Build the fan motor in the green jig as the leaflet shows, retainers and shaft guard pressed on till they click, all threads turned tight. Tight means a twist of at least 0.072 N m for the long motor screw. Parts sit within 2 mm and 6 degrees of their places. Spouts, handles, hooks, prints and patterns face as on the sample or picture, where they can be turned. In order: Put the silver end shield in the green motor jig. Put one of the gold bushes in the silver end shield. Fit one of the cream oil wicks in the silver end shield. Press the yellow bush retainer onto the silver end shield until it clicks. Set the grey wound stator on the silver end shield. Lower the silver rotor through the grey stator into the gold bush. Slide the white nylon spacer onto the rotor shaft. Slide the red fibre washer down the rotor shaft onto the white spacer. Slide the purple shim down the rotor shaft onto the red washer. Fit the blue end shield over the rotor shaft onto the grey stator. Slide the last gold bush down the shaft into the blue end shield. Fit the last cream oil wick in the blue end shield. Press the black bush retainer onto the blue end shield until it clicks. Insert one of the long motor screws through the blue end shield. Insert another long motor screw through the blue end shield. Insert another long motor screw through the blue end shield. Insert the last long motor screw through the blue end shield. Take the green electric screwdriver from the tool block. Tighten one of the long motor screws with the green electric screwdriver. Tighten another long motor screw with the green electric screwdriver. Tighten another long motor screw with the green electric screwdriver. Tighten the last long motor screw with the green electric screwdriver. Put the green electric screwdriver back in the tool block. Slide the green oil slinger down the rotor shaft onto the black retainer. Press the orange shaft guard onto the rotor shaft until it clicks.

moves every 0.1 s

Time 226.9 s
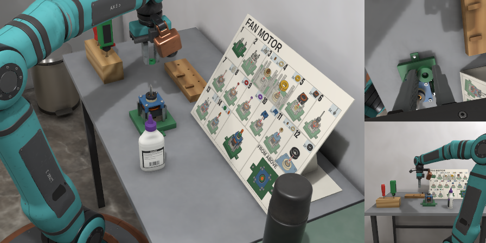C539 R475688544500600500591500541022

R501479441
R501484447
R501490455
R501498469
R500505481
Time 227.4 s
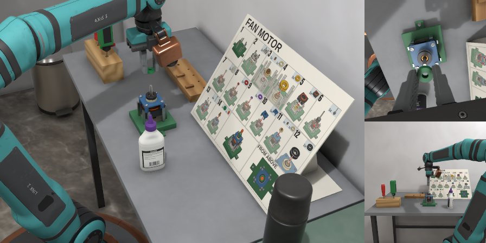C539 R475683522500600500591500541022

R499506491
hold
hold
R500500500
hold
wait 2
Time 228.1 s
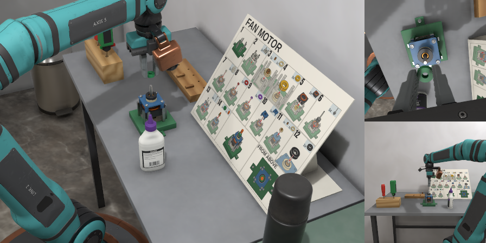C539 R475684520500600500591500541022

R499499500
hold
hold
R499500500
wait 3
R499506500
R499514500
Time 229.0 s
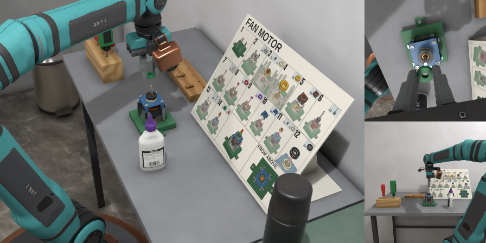C539 R475686521500600500591500541022

R500519500
R500519500
R500515499
R499512499
hold
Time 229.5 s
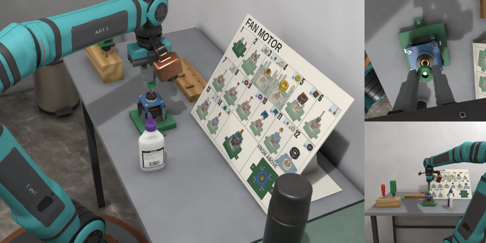C539 R475693521500600500591500541022

hold
hold
R499508500
R499515500
R499519500
R500519499
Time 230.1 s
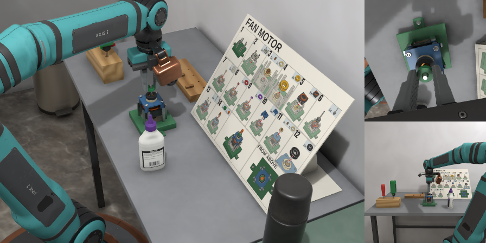C539 R475697521500600500591500541022

R500516499
R500513499
R499508500
hold
hold
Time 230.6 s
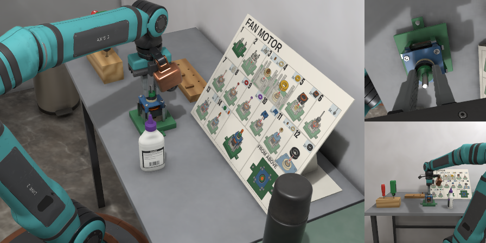C539 R475701521500600500591500541022

R499502500
R499499500500500500511
hold
hold
R499498499
hold
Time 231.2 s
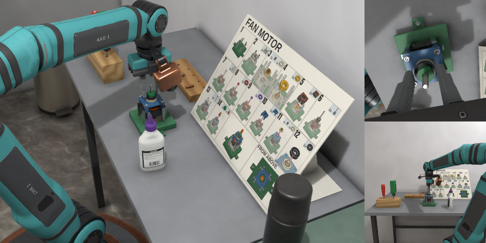C539 R475701521500600500591500541033

hold
hold
R499493501
R499487505
R497485518
R495487532
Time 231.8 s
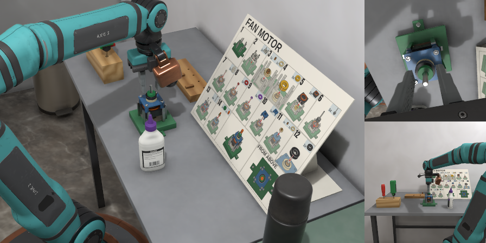C539 R475697523500600500591500541033

R493491547
R494495556
R496499562
R498501564
R501503564
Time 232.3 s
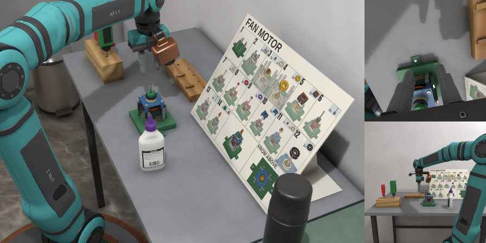C539 R473695544500600499591500541033

R505504563
R513505561
R521507558
R533509548
R545511537
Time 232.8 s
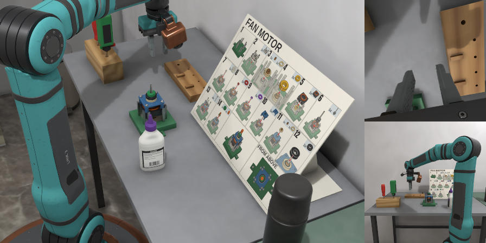C539 R480698574500600499591501541033

R555512521
R560512509
R561514499500499499500
R561516495498498500500
R560521494497495501500
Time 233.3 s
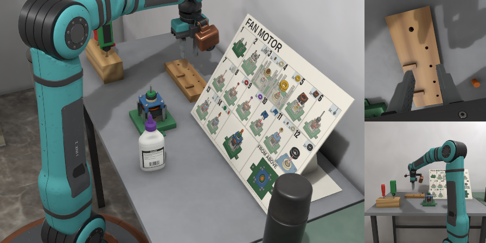C539 R503704579500600499591501541033

R559523493496493502500
R556522488498493502500
R552518481500496501500
R545512475503503499500
R536508472504508496500
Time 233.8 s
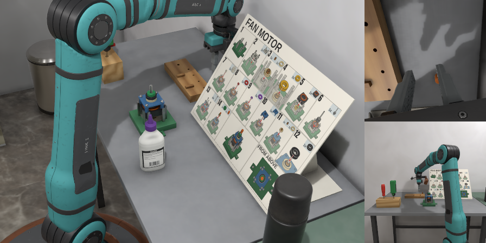C539 R530714573497600497588504547033

R523509478504508496500
R513511487
R505509495
hold
hold
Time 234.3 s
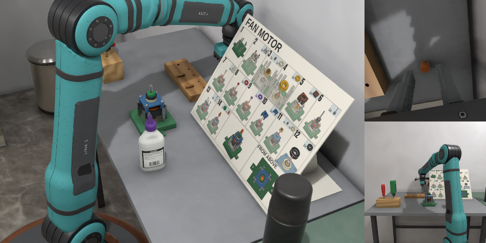C539 R537718568500600500591500541033

R499499499
hold
hold
R499504500
R499509499
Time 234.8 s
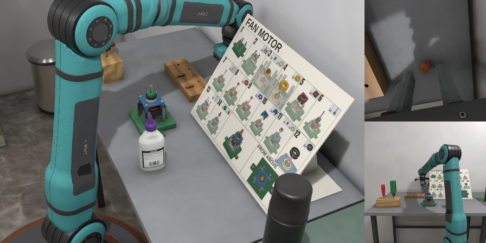C539 R537719568500600500591500541033

R499513499
R500514499
R500513499
R500510500
R499505499
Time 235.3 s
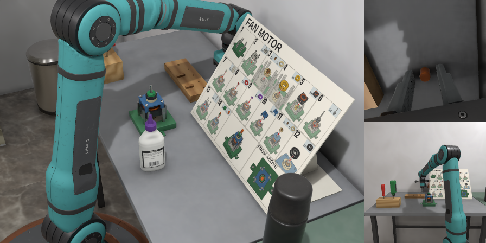C539 R537725568500600500591500541033

hold
hold
R500499500500500500467
hold
hold
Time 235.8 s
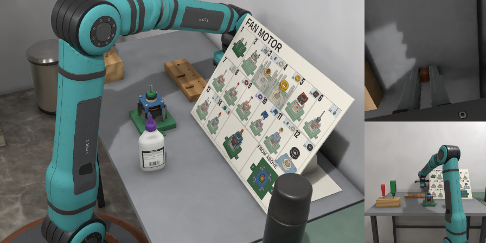C539 R537725568500600500591500541014

R499499499
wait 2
R497493501
R492487504499499500500
R482482510497497501500
R471481517495495501500
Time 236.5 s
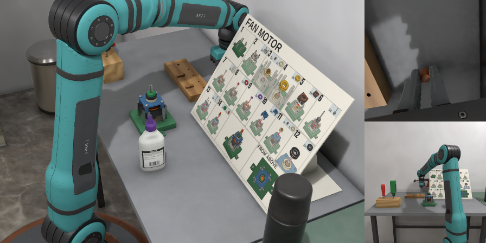C539 R533721570500600498590501543014

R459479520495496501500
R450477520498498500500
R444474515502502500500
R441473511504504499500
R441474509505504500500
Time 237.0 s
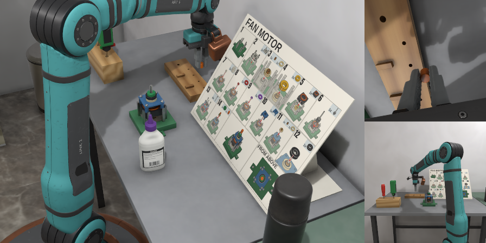C539 R513712577500600497590501543014

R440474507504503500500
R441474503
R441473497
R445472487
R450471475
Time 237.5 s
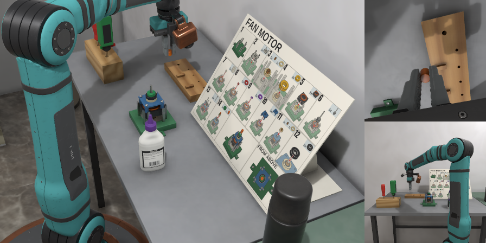C539 R485700577501600500591499541014

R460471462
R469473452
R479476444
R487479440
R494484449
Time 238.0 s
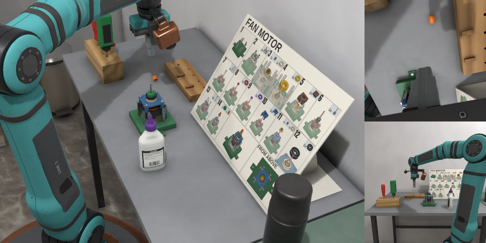C539 R474689555500600501591499541000

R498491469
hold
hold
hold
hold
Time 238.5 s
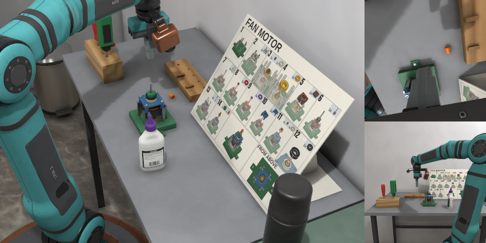C539 R473688550500600500591500541000

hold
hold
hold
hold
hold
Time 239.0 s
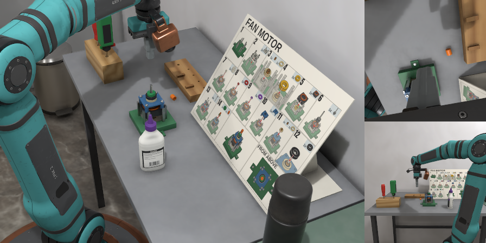C539 R473688550500600500591500541000

hold
hold
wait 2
R503503499499500499500
R507507500496499498500
R511513500492499495500
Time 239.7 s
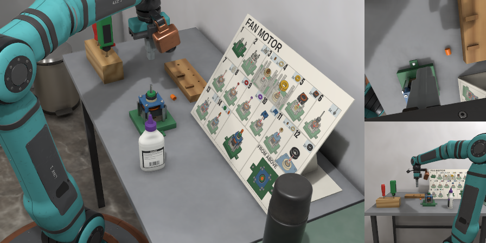C539 R474689550501600499591500541000

R513516500488498493530
R514519499485498491500
R515521498482497490500
R515523497481497489500
R515523497480497489500
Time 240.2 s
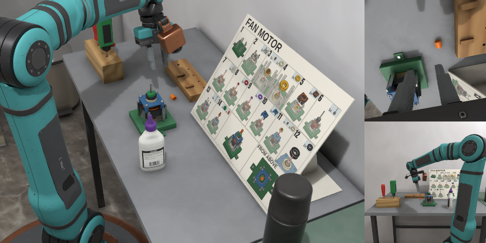C539 R481698550514596476589498545030

R515522497480497489500
R515522498480497490500
R514522498480497490500
R513522498481498490500
R512520498482498491500
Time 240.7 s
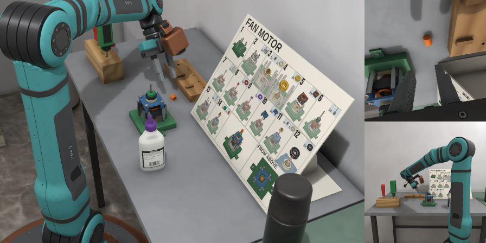C539 R487708549530581450587499549030

R511519498484498492500
R508518499489498495500
R505516499494499497500
R502511499
R501505499
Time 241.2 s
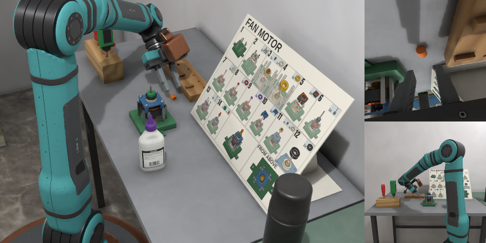C539 R491716549536570438586500551030

hold
R500499499500500500500
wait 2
R500504498
R501509498500499500500
R501514498
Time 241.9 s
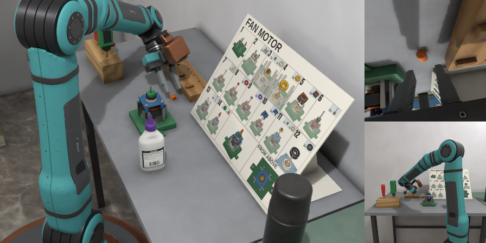C539 R491718549537569438586500551030

R501515498500499500500
R500513499
R500510499
hold
hold
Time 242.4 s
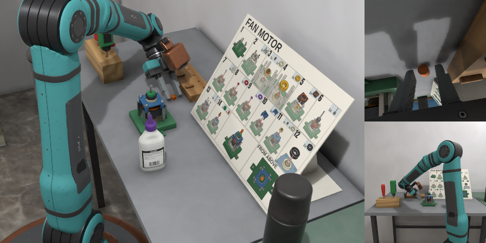C539 R491724549537569438586500552030

hold
R500499498500500500470
hold
hold
hold
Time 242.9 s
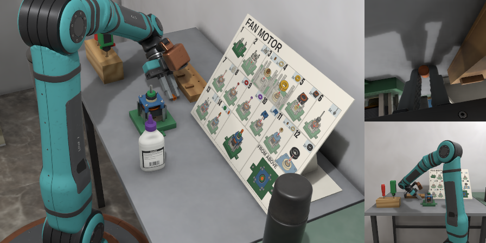C539 R491724549537569438586500552014

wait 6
R500492499
R500485499
R500478498501499500500
R499474497502499502500
R498473497506499505500
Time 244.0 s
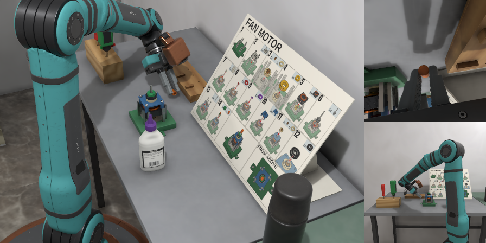C539 R491718549537570439585500553014

R497473496510500508500
R496476494514499511500
R495477493516499513500
R495478492517499514500
R494479491517499514500
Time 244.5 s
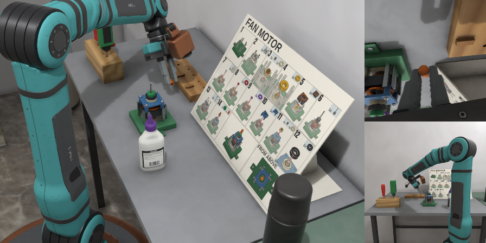C539 R490708547527584453584503554014

R494480490517498514500
R493480489517498514500
R492480489518498514500
R492480488518499513500
R492480487518498513500
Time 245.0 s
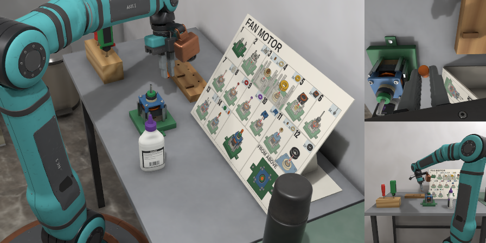C539 R486699542506598480582507558014

R492481486517498513500
R492481486517498513500
R492482485517499513500
R491482485518499513500
R491482484518498513500
